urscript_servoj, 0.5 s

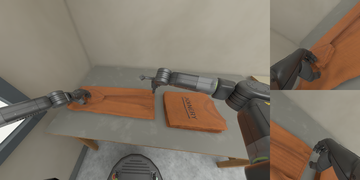R joints 86 33 -93 99 -132 74 -103, 554 -112 107, 0 0 -100, 100 -7 0, 39, tips 15 20 124, 21 74 125, 4 74 125, -13 73 121, -27 76 109. L joints 72 77 -93 109 37 -35 52, 486 373 46, 16 4 -99, -98 14 -15, 38, tips 15 -20 125, 21 -73 126, 4 -73 125, -12 -74 122, -28 -75 109. Torso joints 287. Base. Head 2 44. Camera 96 5 578, 69 2 -73, 4 -100 0
servoj([1.5005, 0.5827, -1.6159, 1.7208, -2.3094, 1.2868, -1.8004]) # right
rq_move(152) # right
set_thumb([0.015, 0.020, 0.124]) # right
set_index([0.021, 0.074, 0.125]) # right
set_middle([0.004, 0.074, 0.125]) # right
set_ring([-0.013, 0.073, 0.121]) # right
set_little([-0.027, 0.076, 0.109]) # right
servoj([1.2537, 1.3437, -1.6212, 1.9071, 0.6541, -0.6097, 0.9019]) # left
rq_move(153) # left
set_thumb([0.015, -0.020, 0.125]) # left
set_index([0.021, -0.073, 0.126]) # left
set_middle([0.004, -0.073, 0.125]) # left
set_ring([-0.012, -0.074, 0.122]) # left
set_little([-0.028, -0.075, 0.109]) # left
set_torso([0.287])
set_base([0.000, 0.000, 0.0000])
set_head([0.0352, 0.7684])

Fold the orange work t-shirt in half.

rq_move(153) # right
set_middle([0.004, 0.073, 0.125]) # right
set_ring([-0.012, 0.073, 0.121]) # right
servoj([1.2682, 1.3489, -1.6193, 1.9141, 0.6862, -0.6286, 0.8726]) # left
rq_move(154) # left
set_thumb([0.015, -0.021, 0.124]) # left
set_index([0.021, -0.074, 0.126]) # left
set_little([-0.028, -0.076, 0.109]) # left
set_head([0.0322, 0.7688])
